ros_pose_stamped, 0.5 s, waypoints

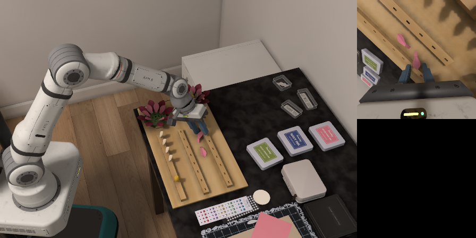R 611 241 33, 41 -6 -91, -85 35 -40, 30. Base. Camera 642 -741 1258, -7 64 -76, 100 9 -2
pose: {position: {x: 0.6114, y: 0.2409, z: 0.0330}, orientation: {x: -0.550, y: 0.808, z: -0.144, w: 0.153}}
gripper: {position: 0.0298}
base: {forward: 0.0000, left: 0.0000, turn_left: 0.000}

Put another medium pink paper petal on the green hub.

pose: {position: {x: 0.6120, y: 0.2406, z: 0.0319}, orientation: {x: -0.550, y: 0.808, z: -0.147, w: 0.154}}
gripper: {position: 0.0261}
base: {forward: -0.0002, left: 0.0000, turn_left: 0.000}
